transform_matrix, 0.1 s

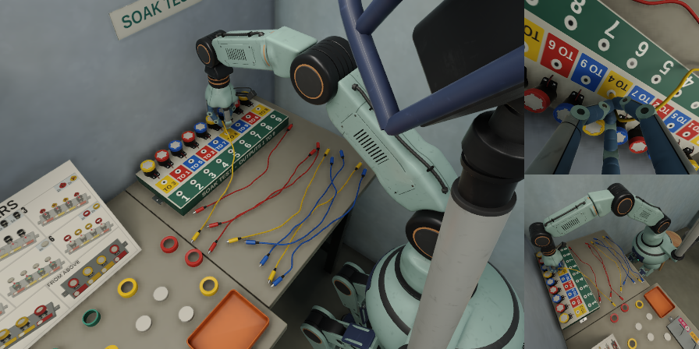R 620 -53 79, 1 0 -100, -2 100 0, 0, tips 0 -3 146, 7 4 147, -9 3 146. Base. Camera -1 489 781, 43 -49 -76, -77 -64 -3
matrix: -1.000 -0.022 0.009 0.620 -0.022 1.000 0.000 -0.053 -0.009 0.000 -1.000 0.079; gripper: 0.000; thumb: 0.000 -0.003 0.146; index: 0.007 0.004 0.147; middle: -0.009 0.003 0.146
base: 0.000 0.000 0.000

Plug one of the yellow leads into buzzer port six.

matrix: -1.000 -0.022 0.010 0.621 -0.022 1.000 -0.003 -0.054 -0.010 -0.003 -1.000 0.070; gripper: 0.029; thumb: 0.000 0.019 0.130; index: -0.024 -0.014 0.120; middle: 0.021 -0.012 0.122
